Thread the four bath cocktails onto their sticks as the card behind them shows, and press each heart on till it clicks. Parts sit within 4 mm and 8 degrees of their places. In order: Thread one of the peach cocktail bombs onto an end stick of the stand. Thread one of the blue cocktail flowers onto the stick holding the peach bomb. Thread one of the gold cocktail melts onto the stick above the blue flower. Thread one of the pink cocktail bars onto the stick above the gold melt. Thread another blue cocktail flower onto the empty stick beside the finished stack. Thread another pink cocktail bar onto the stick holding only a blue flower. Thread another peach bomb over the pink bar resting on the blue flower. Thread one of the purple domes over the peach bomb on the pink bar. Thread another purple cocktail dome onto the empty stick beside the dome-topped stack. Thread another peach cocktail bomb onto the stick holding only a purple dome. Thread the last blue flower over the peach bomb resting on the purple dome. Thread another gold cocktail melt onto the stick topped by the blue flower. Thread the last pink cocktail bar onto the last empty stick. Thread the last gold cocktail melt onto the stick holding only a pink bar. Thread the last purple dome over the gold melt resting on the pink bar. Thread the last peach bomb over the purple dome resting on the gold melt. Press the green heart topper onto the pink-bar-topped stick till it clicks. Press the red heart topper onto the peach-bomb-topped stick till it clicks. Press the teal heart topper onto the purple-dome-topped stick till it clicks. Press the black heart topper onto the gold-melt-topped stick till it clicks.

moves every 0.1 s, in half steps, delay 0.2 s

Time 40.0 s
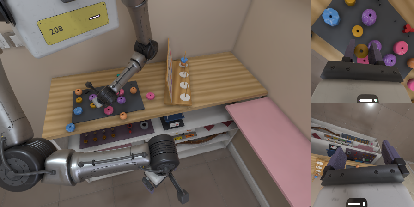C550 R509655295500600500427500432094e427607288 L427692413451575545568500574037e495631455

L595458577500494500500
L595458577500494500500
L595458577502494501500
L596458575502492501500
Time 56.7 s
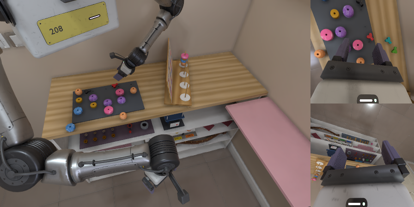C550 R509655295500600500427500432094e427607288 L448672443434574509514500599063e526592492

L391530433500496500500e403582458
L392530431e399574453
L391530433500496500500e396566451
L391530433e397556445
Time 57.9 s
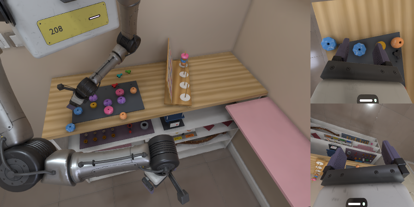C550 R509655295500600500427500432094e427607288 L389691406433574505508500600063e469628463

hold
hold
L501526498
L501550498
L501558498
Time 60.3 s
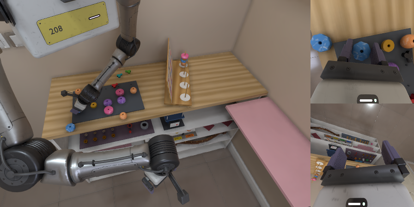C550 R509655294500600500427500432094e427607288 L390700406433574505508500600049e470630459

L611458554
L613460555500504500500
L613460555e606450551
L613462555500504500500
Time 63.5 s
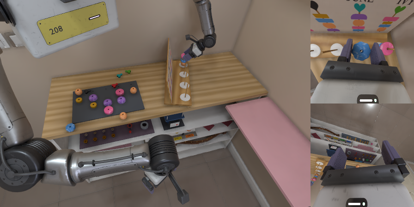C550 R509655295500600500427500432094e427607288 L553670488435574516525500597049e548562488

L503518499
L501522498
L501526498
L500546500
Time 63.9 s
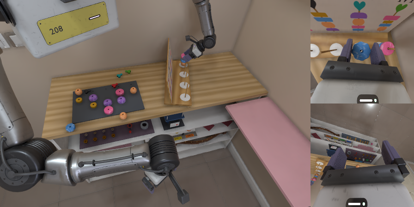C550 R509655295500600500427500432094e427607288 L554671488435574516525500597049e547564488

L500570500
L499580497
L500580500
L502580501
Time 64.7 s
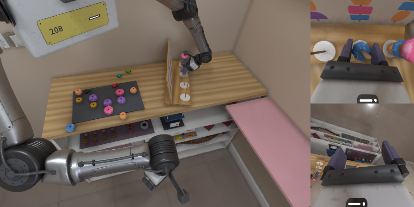C550 R509655295500600500427500432094e427607288 L554698488435574516524501597049e540595476

hold
hold
hold
hold
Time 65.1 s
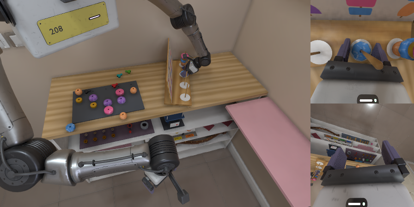C550 R509655295500600500427500432094e427607288 L554702488435574517525500597063e538600472

L512474496e517470514
L524444493e529438532
L523412494e535402555
L506394492
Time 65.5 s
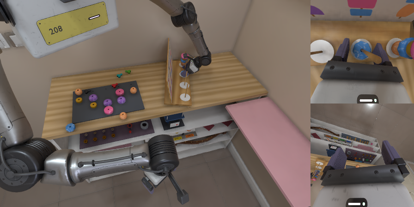C550 R508655294500600500427500432094e427607288 L555699487435574517525500597063e540598473

L482382488500502500500
L464380482499504502505
L435396475499504502500
L410416468499506502500
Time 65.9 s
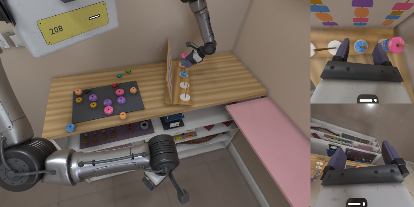C550 R509655295500600500427500432094e427607288 L555676485436575518527500596063e546573485

L395428462501508503500
L392434460501510503500
L387448459499510502500
L384466457499510502500
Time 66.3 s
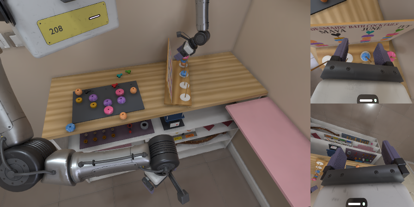C550 R509655295500600500427500432094e427607288 L536659478437575522532499595068e550549489

L380494457499508502500
L382520456500508500500
L384542457500510500500
L388554458499510502500
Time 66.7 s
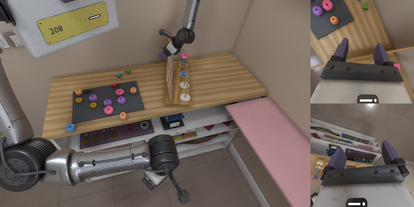C550 R509655295500600500427500432094e427607288 L512654469439575526539500592068e550543489

L392560460499510502500
L392560463500510500500
L392558460500510500500
L392558460500508500500e444616486
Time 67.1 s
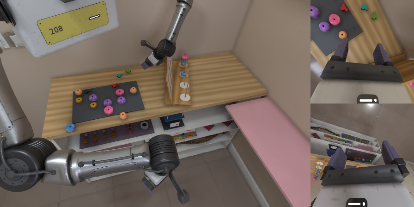C550 R509655295500600500427500432094e427607288 L488665461440574530546500589068e545565491

L393560461500508500500e438614477
L394560459500510500500e432610473
L398556462500510500500e427600469
L406554465500508500500e428586468
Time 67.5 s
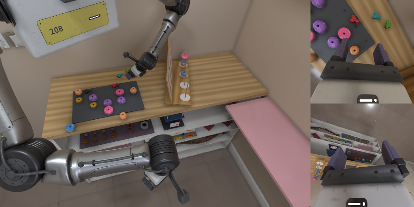C550 R509655295500600500427500432094e427607288 L465678452442574534551500586068e533590488

L430550474500506500500e441564469
L455544484500504500500
L480526494
L494510498
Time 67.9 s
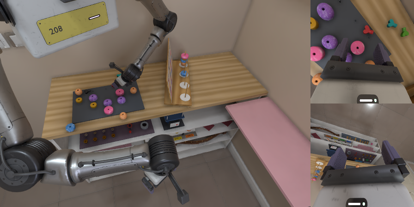C550 R508655294500600500427500432094e427607288 L448689446444574538556500583068e518609481

hold
hold
hold
hold
L500524500
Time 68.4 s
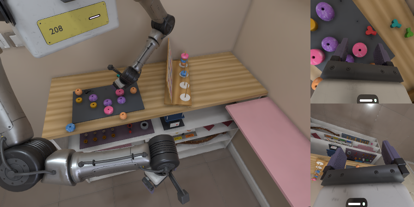C550 R509655295500600500427500432094e427607288 L446692445445574538556500583068e515611479

L500550500
L501560498
L503554499
L500540500
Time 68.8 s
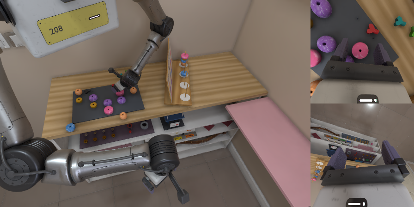C550 R509655295500600500427500432094e427607288 L446699445444574538556500583068e513613478

L500524500
L500510500
hold
hold
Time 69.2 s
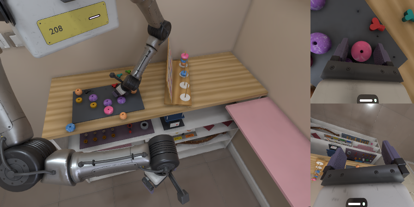C550 R509655295500600500427500432094e427607288 L446706445444574538556500583068e510617475

L500500500500500500483
hold
hold
hold
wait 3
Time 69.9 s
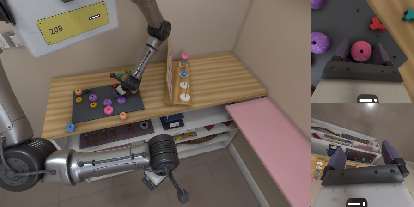C550 R509655295500600500427500432094e427607288 L446706445444574538556500583061e510617475

hold
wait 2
L502472501
L508444503
L534426514500496500500
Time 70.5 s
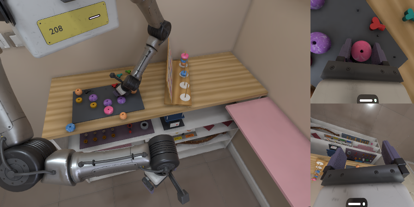C550 R509655295500600500427500432094e427607288 L446706445444574538556500583053e510617475

L562420526500492500500
L583422535500488500500
L593428537500486500500
L597430539500486500500
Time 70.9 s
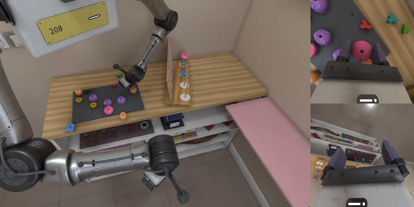C550 R509655295500600500427500432094e427607288 L455690449443574536553500585053e519607482

L598430538500486500500
L597432539500486500500
L597432539500486500500
L598432538500486500500
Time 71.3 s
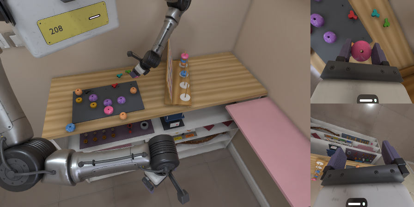C550 R509655295500600500427500432094e427607288 L476675457440575529544500590053e534585490

L598430538502486501500
L598432538502486501500
L599438539500486500500
L604456542500486500500
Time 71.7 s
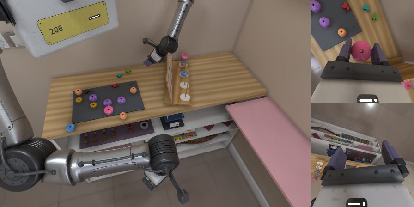C550 R509655295500600500427500432094e427607288 L496660465437574523535500594053e546559491

L610474544499486502500
L613492543499484502500
L615506545500484500500
L609528543500484500500
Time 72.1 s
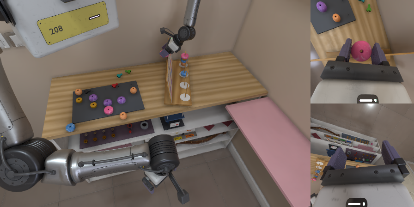C550 R509655295500600500427500432094e427607288 L519652474435574516525500597053e551540488

L601548540500486500500
L592558536500486500500
L582560532500488500500
L559556523500492500500
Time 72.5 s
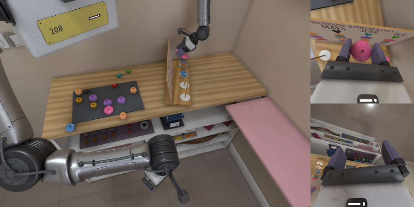C550 R509655295500600500427500432094e427607288 L542658483434574509513500599053e550544489

L531548514
L513532506503498499500
hold
hold
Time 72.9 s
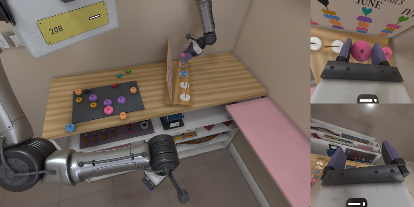C550 R509655295500600500427500432094e427607288 L553669487433574505508501600053e548560489

hold
L498508499
L500516500
L501522498
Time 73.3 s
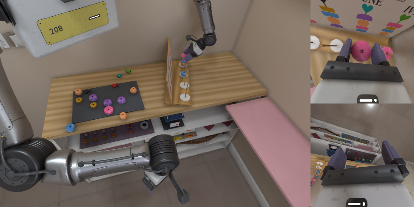C550 R509655295500600500427500432094e427607288 L553670488433574505507500600053e547562489

L501526498
L500540500
L500556500
L498566499
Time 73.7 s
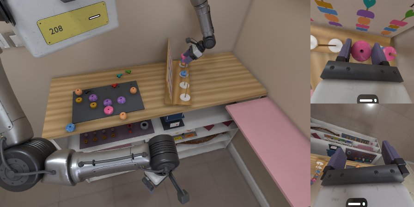C550 R509655295500600500427500432094e427607288 L554675487433574505507500600053e547567488

L498566499e487572469
L500566500
L501562498
L498546499
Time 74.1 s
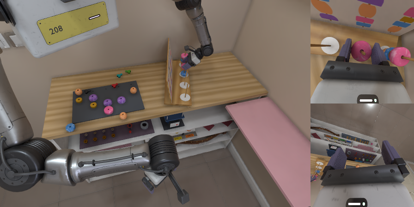C550 R509655295500600500427500432094e427607288 L554688487433574505507500600053e543582483

L500526500498502499513
L500512500
L500504500500500500500
hold
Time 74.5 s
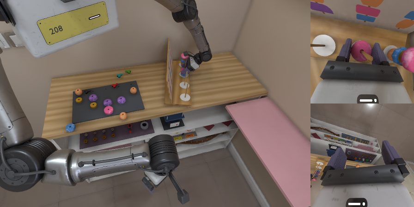C550 R509655295500600500427500432094e427607288 L554697487433574505508500600053e540594476

hold
hold
hold
hold
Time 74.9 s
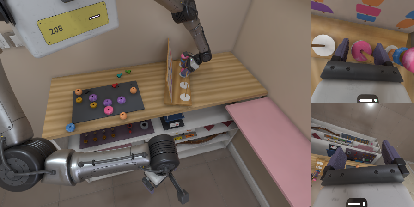C550 R509655295500600500427500432094e427607288 L554697487433574505508500600066e540595476

L513476499
L524446497
L523412494
L506394485500502500500
L480388472500506500500
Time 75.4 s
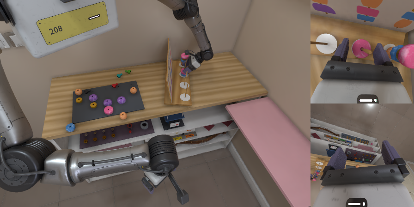C550 R508655294500600500427500432094e427607288 L556692487433574505508500600066e542589479

L456396458500508500490
L431418441499508502500
L415438430499510502500
L408450422499512502500
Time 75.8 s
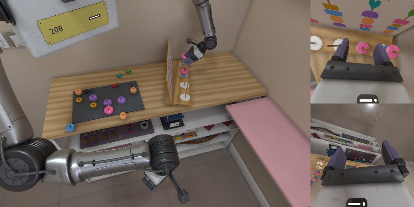C550 R509655295500600500427500432094e427607288 L553670482434575508512499599066e548562488

L409452421499514502500
L409456421499514502500
L407462420499512502500
L405478419499512502500
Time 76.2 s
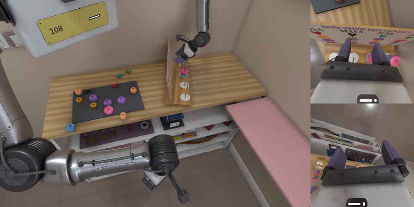C550 R509655295500600500427500432094e427607288 L535658466435575514520499598056e550548489

L404494417499514502500
L404514417499514502500
L407530420500512500500e487610484
L410544422500512500500
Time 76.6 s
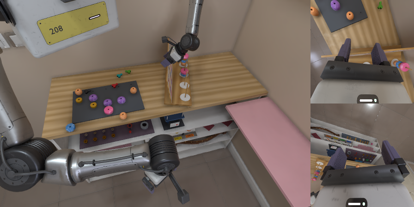C550 R509655295500600500427500432094e427607288 L515653449436574520530500595056e550553489

L414550424500514500500
L413556426500512500500
L414560427500512500500
L416562428500512500500
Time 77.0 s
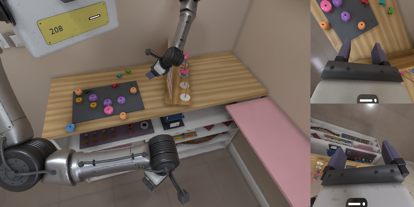C550 R509655295500600500427500432094e427607288 L496661433439574526539500592056e545579483

L416562428500512500500
L416562428500512500500
L418560429500512500500
L421558431498512499500
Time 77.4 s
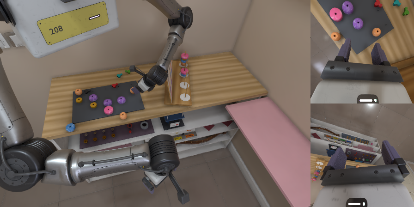C550 R509655295500600500427500432094e427607288 L478674417441574532547499588056e535605470

L429556437497510501500
L448550455500508500500
L470542472500504500500
L486526488
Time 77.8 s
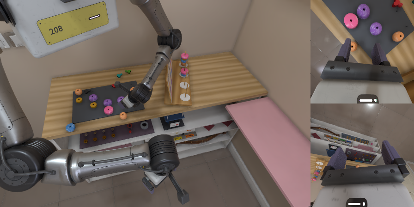C550 R509655295500600500427500432094e427607288 L461687403444574537555500584056e522622453

hold
hold
hold
hold
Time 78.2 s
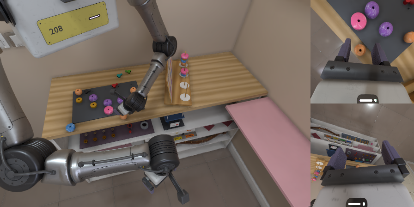C550 R509655295500600500427500432094e427607288 L457693399445574538556500583056e517626448

L502524501
L502550501
L500560500
L500554500
L500540500
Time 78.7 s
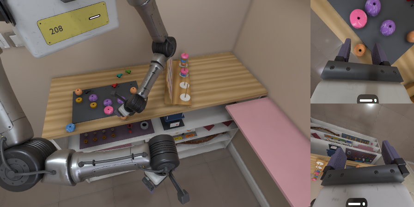C550 R509655295500600500427500432094e427607288 L457698399445574538556500583056e515627447

L502526501
hold
hold
L500500500
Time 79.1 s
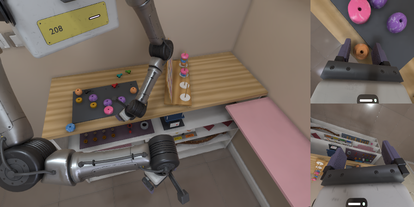C550 R509655295500600500427500432094e427607288 L457707399444574538556500583056e512628444

L500500500500500500483
hold
hold
hold
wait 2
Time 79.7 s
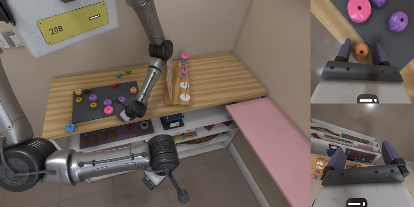C550 R509655295500600500427500432094e427607288 L457707399445574538556500583056e512629444

hold
hold
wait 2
L502472501e517492507
L507444507
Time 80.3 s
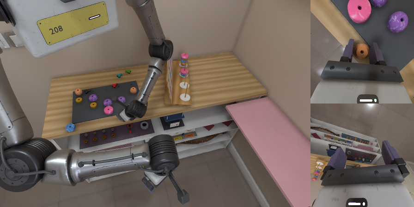C550 R509655295500600500427500432094e427607288 L457707399445574538556500583042e512628444

L531426526500496500500
L551420549500492500500
L567418565500490500500
L572422568502488501500
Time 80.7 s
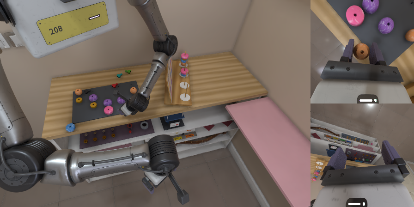C550 R508655294500600500427500432094e427607288 L461695402444575536555500584042e518625449

L575424568502488501500
L574424570500488500500
L575422571500488500500
L574424570502488501500
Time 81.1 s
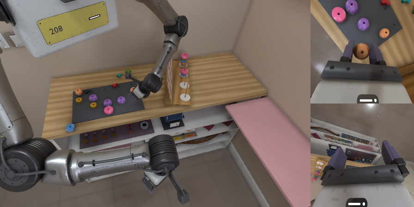C550 R509655295500600500427500432094e427607288 L476678416441575532548500588042e531610467

L576426569502488501500
L580430571499488502500
L582436575499488502500
L583444576500488500500
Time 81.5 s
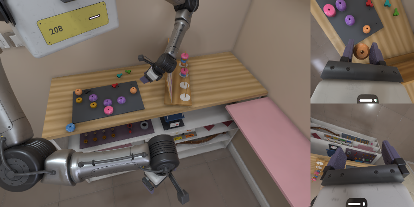C550 R509655295500600500427500432094e427607288 L492662431439575526540500592042e542586481

L585458577502486501500
L588470580502486501500
L591486584500486500500
L592500585500486500500
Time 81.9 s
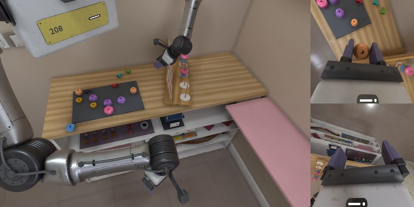C550 R509655295500600500427500432094e427607288 L510652448436574520530500595042e549557488

L591518584500486500500
L590532581500486500500
L586540580500488500500
L584544579500488500500
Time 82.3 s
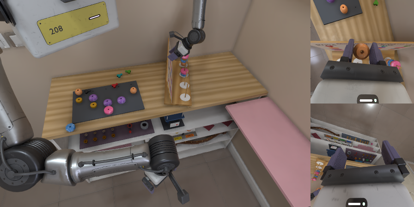C550 R509655295500600500427500432094e427607288 L529653465434574513520500598042e550543489

L580544574501488498500
L573544567501490498500
L552544548500492500500
L530542528
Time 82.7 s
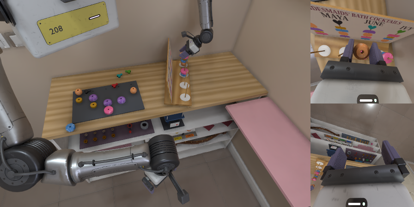C550 R509655295500600500427500432094e427607288 L547662482434575507511500599042e550550489

L512528511
hold
hold
hold
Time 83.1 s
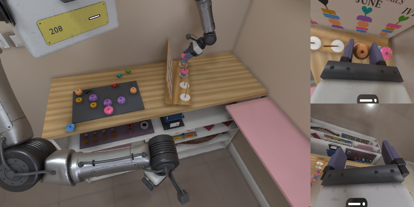C550 R509655295500600500427500432094e427607288 L553668487433574505508501600042e548561489

L500508500
L499518502
L499522502
L500526500
